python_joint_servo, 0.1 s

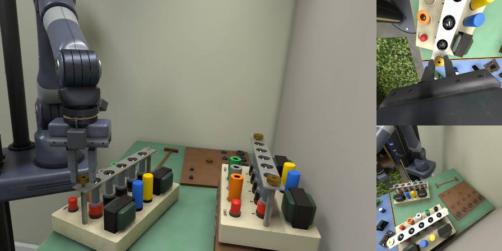R joints 86 24 88 0 67 -156, 92 -421 968, 0 0 -100, 94 -33 0, 25. Torso joints 449. Base. Camera 33 -991 1255, 44 85 -29, 89 -44 7
arm.servo_j([1.497, 0.424, 1.542, 0.004, 1.173, -2.730])
arm.gripper.move(0.025)
torso.move(0.449)
base.move(0.000, 0.000, 0.000)

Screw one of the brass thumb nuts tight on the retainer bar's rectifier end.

arm.servo_j([1.497, 0.431, 1.554, 0.004, 1.154, -2.730])
arm.gripper.move(0.019)
